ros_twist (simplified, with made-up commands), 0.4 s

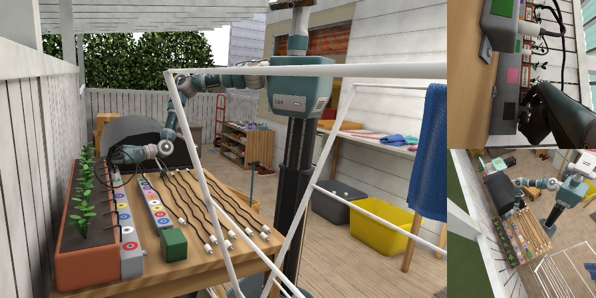R 524 -515 59, 54 -73 -41, 84 43 34, 0, tips 11 38 105, 18 59 108, 7 45 63, -10 43 56, -22 42 51. Base. Camera 1053 485 421, -76 -61 -25, -64 77 6

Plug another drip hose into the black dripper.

twist: {linear: {x: -0.004, y: -0.001, z: -0.010}, angular: {x: 0.09, y: -0.14, z: -0.02}}
gripper: {position: 0.000}
thumb: {thumb_x: 0.000, thumb_y: 0.000, thumb_z: 0.000}
index: {index_x: 0.000, index_y: 0.000, index_z: 0.000}
middle: {middle_x: 0.000, middle_y: 0.000, middle_z: 0.000}
ring: {ring_x: 0.000, ring_y: 0.000, ring_z: 0.000}
little: {little_x: 0.000, little_y: 0.000, little_z: 0.000}
cmd_vel: {linear: {x: 0.000, y: 0.000}, angular: {z: 0.002}}
